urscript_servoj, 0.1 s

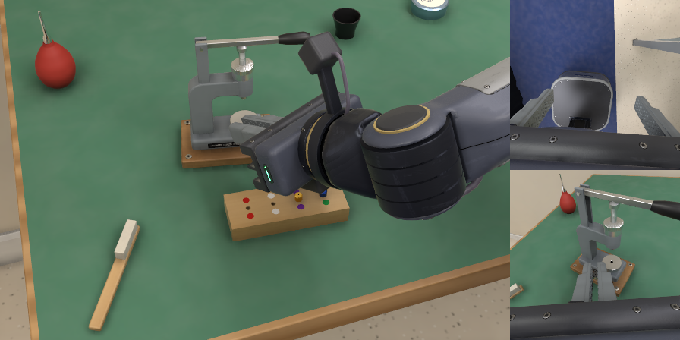R joints -68 -58 -79 132 40 -77 -90, 351 -554 65, 50 -73 -48, -83 -56 0, 7. L joints -43 41 -3 74 -13 79 45, 440 -71 136, 0 0 -100, 0 -100 0, 110. Torso joints 378. Camera 398 -51 555, -7 -67 -74, -99 12 -2
servoj([-1.1908, -1.0154, -1.3763, 2.3089, 0.6937, -1.3482, -1.5652]) # right
rq_move(240) # right
servoj([-0.7527, 0.7172, -0.0534, 1.2888, -0.2329, 1.3736, 0.7819]) # left
rq_move(0) # left
set_torso([0.378])

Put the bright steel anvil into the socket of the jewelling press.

servoj([-1.3123, -0.9875, -1.4390, 2.2593, 0.7086, -1.5335, -1.4463]) # right
rq_move(255) # right
